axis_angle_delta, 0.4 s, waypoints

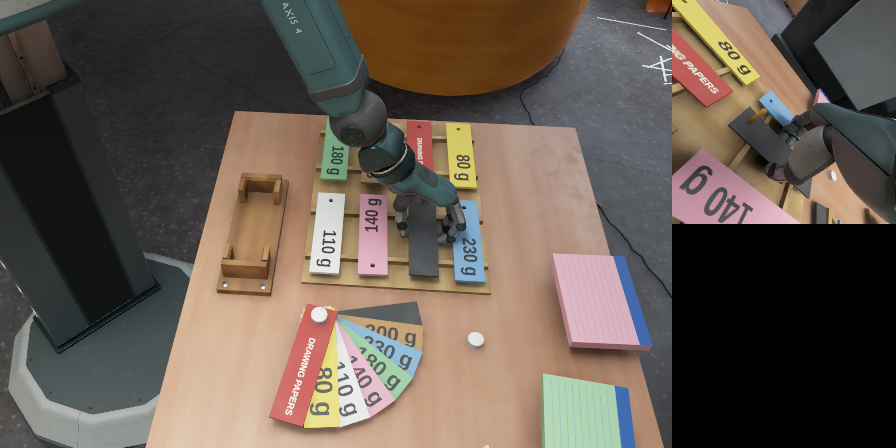R 576 367 847, 6 -10 -99, 72 69 -3, 39, tips 15 21 124, 21 75 125, 4 75 125. Base. Camera 934 -149 1583, -47 44 -76, 67 74 1

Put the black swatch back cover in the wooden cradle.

position: -4.2 -0.7 5.3; rotation: -0.06 -0.05 1.00 2.2; gripper: 2.4; thumb: 0.1 1.6 -0.4; index: -0.1 -1.3 -0.3; middle: 0.0 -0.8 -0.2
